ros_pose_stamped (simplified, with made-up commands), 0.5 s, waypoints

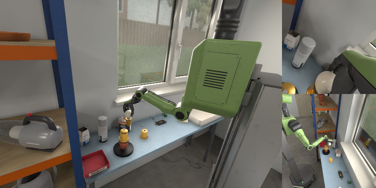R 546 -246 283, -1 -1 -100, 97 -26 -1, 51, tips 15 13 124, 21 80 125, 4 79 125, -13 73 121. Base. Camera 55 555 812, 42 -83 -36, -88 -47 7
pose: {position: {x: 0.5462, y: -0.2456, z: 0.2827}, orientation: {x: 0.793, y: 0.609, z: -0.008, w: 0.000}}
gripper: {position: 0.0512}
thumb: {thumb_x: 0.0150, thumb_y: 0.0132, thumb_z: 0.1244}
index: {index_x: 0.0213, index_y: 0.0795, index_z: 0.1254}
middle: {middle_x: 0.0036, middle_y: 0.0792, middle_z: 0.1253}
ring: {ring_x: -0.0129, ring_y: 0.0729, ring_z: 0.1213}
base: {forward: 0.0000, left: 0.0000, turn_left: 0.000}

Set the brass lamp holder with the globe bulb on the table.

pose: {position: {x: 0.5518, y: -0.2863, z: 0.1781}, orientation: {x: 0.810, y: 0.587, z: -0.004, w: 0.002}}
gripper: {position: 0.0362}
thumb: {thumb_x: 0.0161, thumb_y: 0.0294, thumb_z: 0.1223}
index: {index_x: 0.0209, index_y: 0.0692, index_z: 0.1243}
middle: {middle_x: 0.0038, middle_y: 0.0732, middle_z: 0.1243}
ring: {ring_x: -0.0129, ring_y: 0.0728, ring_z: 0.1214}
